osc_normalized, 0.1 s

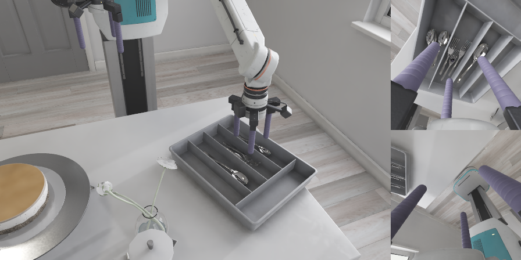R 491 -152 317, 0 0 -100, 0 -100 0, 116. L 810 195 104, 9 4 -100, 86 -50 6, 87. Camera 1377 -217 704, -71 29 -64, 35 94 3

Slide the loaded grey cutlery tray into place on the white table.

[0.000, 0.000, 0.000, 0.000, 0.000, 0.000, -1.00, -0.027, -0.002, -0.001, -0.028, 0.024, 0.096, -1.00]
